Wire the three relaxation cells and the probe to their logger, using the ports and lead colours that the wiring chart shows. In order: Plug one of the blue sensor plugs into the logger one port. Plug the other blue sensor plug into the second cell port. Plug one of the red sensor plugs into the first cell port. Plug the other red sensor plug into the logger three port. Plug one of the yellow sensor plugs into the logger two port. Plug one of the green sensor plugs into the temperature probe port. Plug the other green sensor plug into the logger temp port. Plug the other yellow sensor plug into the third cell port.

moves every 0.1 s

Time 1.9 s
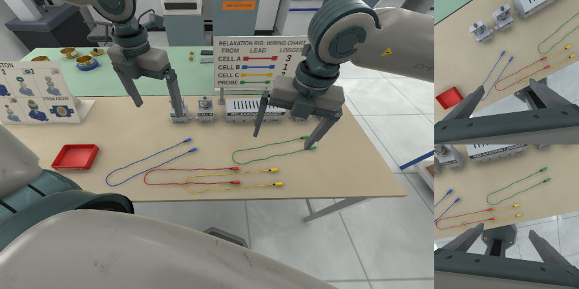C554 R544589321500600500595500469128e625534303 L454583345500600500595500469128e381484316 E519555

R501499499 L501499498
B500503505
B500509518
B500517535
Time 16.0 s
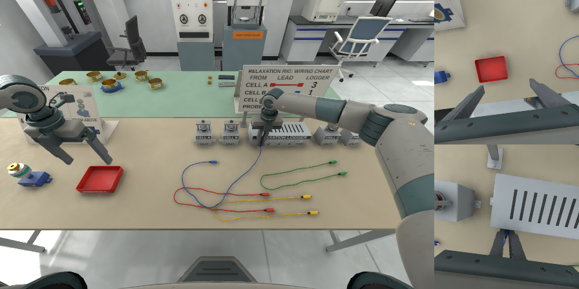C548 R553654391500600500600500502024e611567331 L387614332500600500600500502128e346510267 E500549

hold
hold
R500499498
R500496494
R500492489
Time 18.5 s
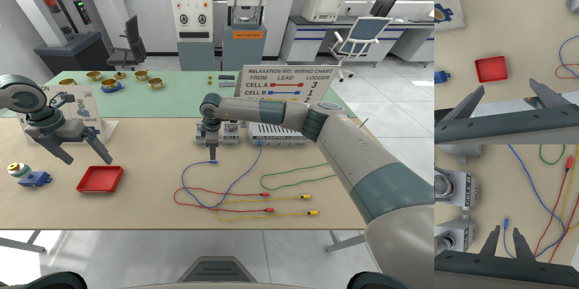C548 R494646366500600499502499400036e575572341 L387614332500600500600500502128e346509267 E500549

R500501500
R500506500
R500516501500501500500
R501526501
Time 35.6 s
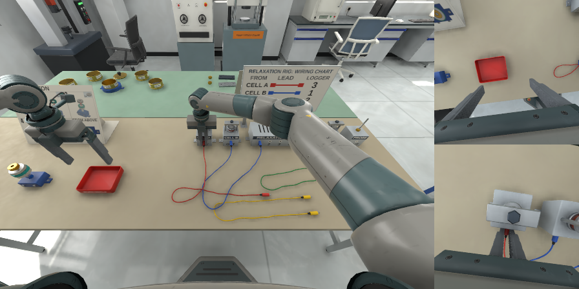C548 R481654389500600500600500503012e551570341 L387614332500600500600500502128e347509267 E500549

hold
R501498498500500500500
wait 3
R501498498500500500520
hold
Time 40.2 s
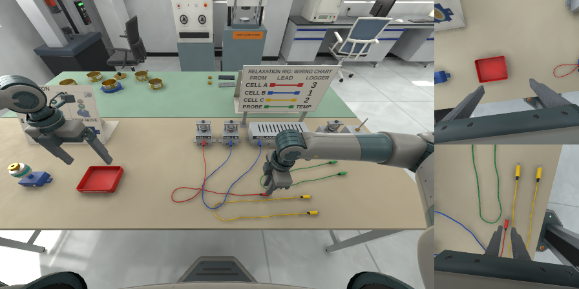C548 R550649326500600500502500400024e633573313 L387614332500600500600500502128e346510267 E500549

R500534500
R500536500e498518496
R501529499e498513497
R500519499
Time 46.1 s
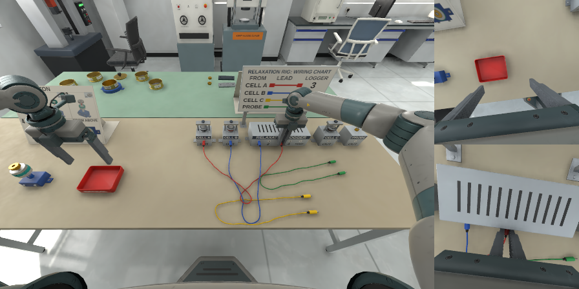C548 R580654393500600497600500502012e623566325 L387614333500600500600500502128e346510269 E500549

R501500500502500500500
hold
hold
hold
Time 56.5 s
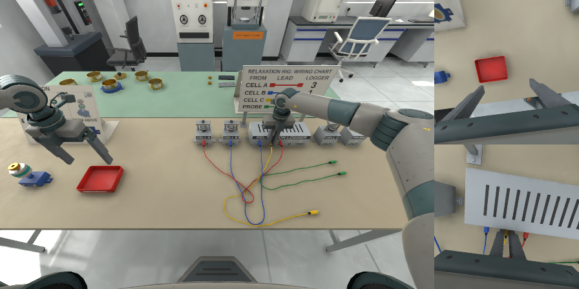C548 R567654391501600498600499502012e617567327 L387614333500600500600500502128e346510268 E500549

hold
R500499501
hold
R500499499502500500500
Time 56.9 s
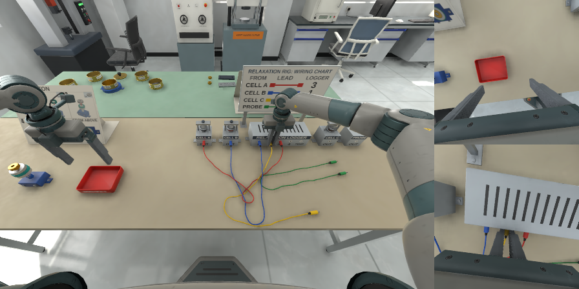C548 R567654391501600498600500503012e617567327 L387614332500600500600500502128e346510267 E500549

R500499498
hold
hold
hold
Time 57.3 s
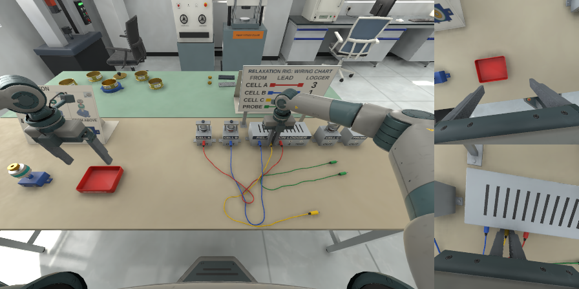C548 R567654391501600500600499502012e618567326 L387614332500600500600500502128e346510267 E500549

R500498497500500501520
hold
hold
R501500499500500500500
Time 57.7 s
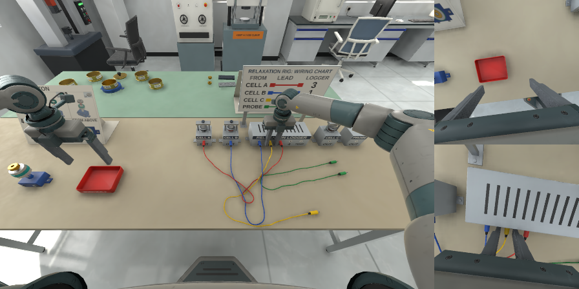C548 R567654391500600500600500502032e619567326 L387614332500600500600500502128e346510267 E500549

R501500499
R500497496
R500493492
R500483482500501500500
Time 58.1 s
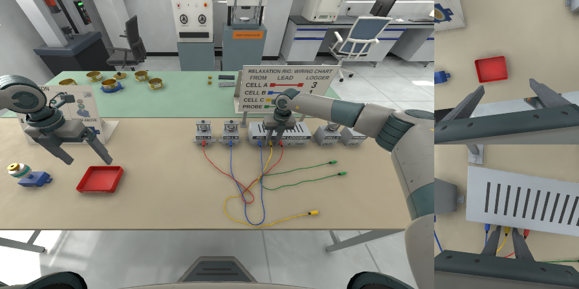C548 R567653389500600500600500502032e619567325 L387614332500600500600500502128e346510267 E500549

R499474474500504500500
R497466471500511500500
R493462472500519500500
R488460476499530500500
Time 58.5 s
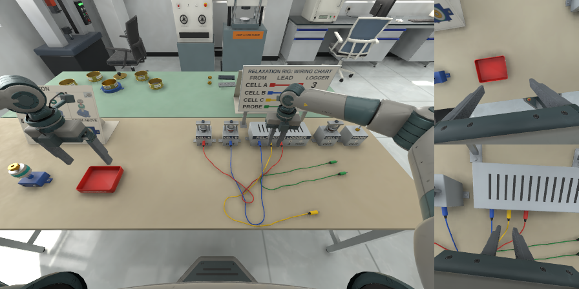C548 R566644382500600501600500492032e625562322 L387614332500600500600500502128e346510267 E500549

R484459480499539500500
R481460482499545501500
R480463483500549501500
R480472483500550501500
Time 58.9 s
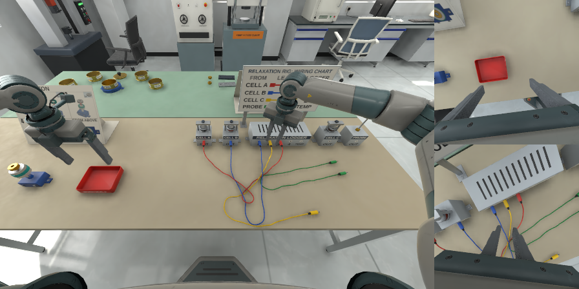C548 R559629375500600500580500440032e627557322 L387614332500600500600500502128e346510267 E500549

R480480483499550500500e492492507
R481490483499548500500e493496506
R482495485499543500500
R486498488500534500500
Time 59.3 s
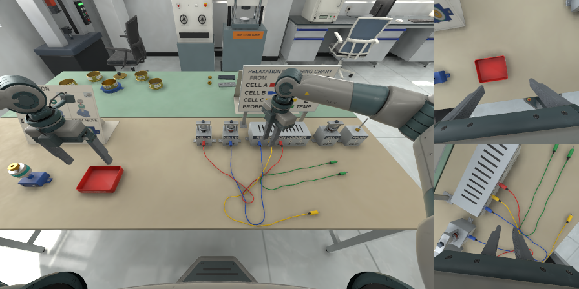C548 R553626369500600500538500407032e625555324 L387614332500600500600500502128e346510267 E500549

R490499491500525501500
R495499494500515501500
hold
hold
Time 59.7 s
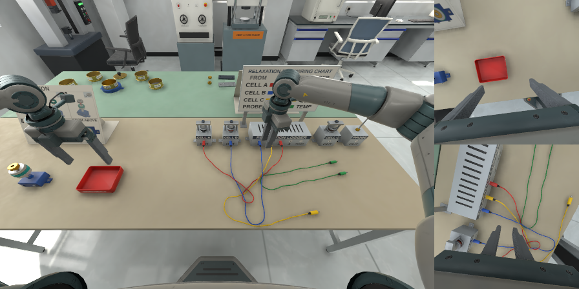C548 R551626368500600500521500402032e624556324 L387614332500600500600500502128e346510267 E500549

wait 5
R501499498
hold
hold
hold
hold
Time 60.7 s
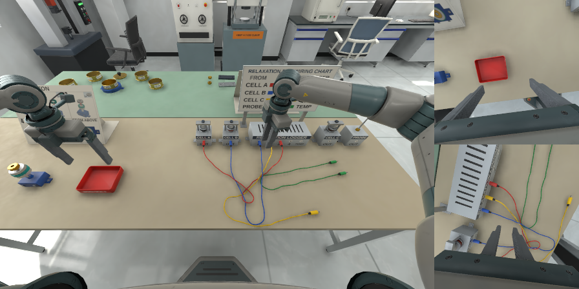C548 R551626368500600500521500402032e624556324 L387614332500600500600500502128e346510267 E500549

B500495500
B500485500
B500474500
B500464500
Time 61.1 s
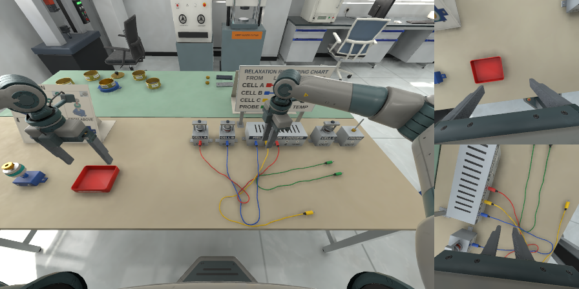C548 R552626368500600500521500402032e624556324 L388614332501600500600499502128e346509267 E500549

B500455500
B499448500
B499442500
B500438500
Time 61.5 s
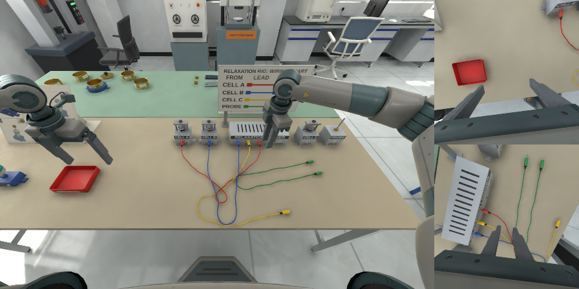C548 R551626368500600500521500402032e621556324 L387614332500600500600500502128e343509267 E500549

B500434500
B500433499
B500433500
B500436500
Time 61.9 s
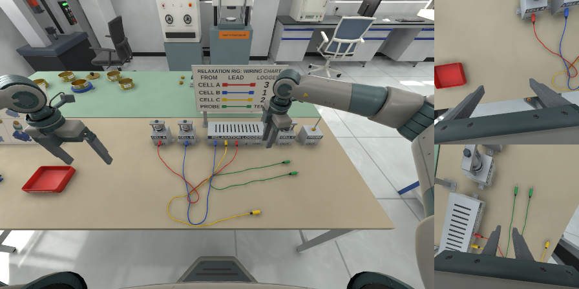C548 R551626368499600500521500402032e624556324 L387614332500600500600500502128e346510267 E500549

B500439500
B500445499
B499452500
B499461500
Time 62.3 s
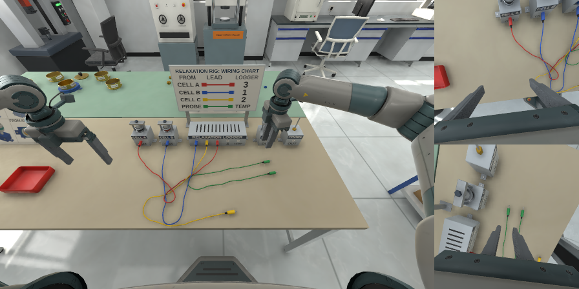C548 R550626367499600500521500402032e621556324 L387614332500600500600500502128e343510267 E500549

B500470500
B500480500
B500490500
hold
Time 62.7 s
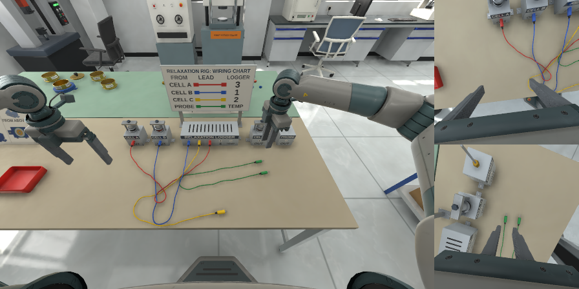C548 R550626368499600500521500402032e623556324 L386614332500600500600500502128e345510267 E500549

hold
hold
hold
hold
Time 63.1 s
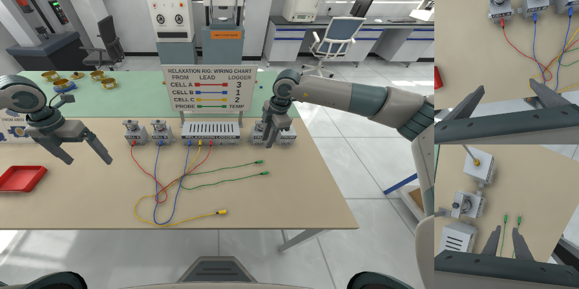C548 R551626368500600500521500402032e624556324 L387614332500600500600500502128e346510267 E500549

hold
hold
hold
R500503499
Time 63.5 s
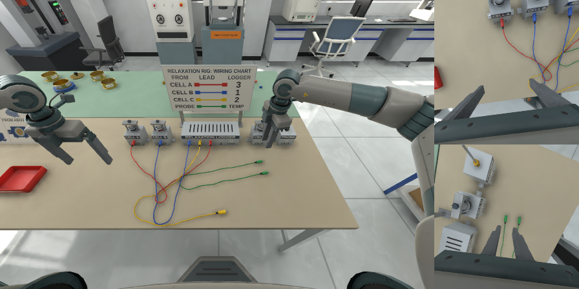C548 R551626368500600500521500402032e624556324 L387614332500600500600500502128e346510267 E500549

R500508499
R500521500500499500500
R499534500500498500504
R499544500500497500500
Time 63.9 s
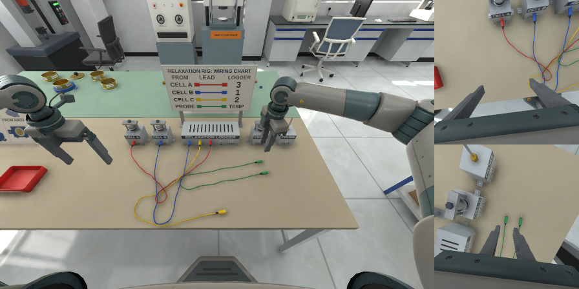C548 R550634368500600499522499403036e623559324 L387614332500600500600500502128e346510267 E500549

R499546501500497500500
R500536500
R500523500501498500500
R500511499
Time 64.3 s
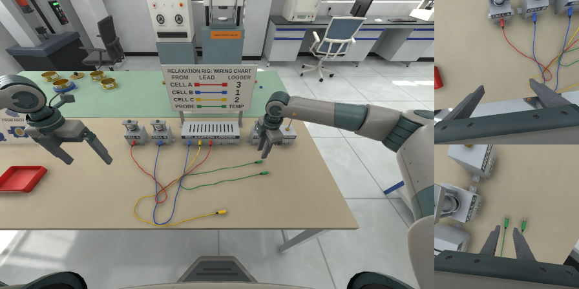C548 R550645368500600499525499403036e622566324 L387614332500600500600500502128e346510267 E500549

R500504499
hold
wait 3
R501502499500501500500
R501506499500502500500
